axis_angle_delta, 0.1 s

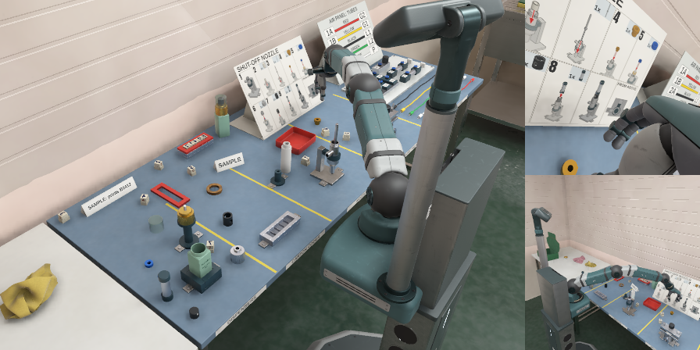R 616 -549 147, -1 0 -100, 70 -71 -1, 41, tips 15 19 124, 23 75 125, 7 75 125. Base. Camera -285 953 1058, 50 -63 -60, -78 -62 0

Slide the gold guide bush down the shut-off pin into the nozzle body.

position: 1.0 -1.1 -5.5; rotation: -0.36 -0.84 -0.40 1.2; gripper: 4.1; thumb: 0.0 0.0 -0.1; index: 0.0 0.0 0.0; middle: 0.0 0.0 0.0
base: 0.0 0.0 0.0
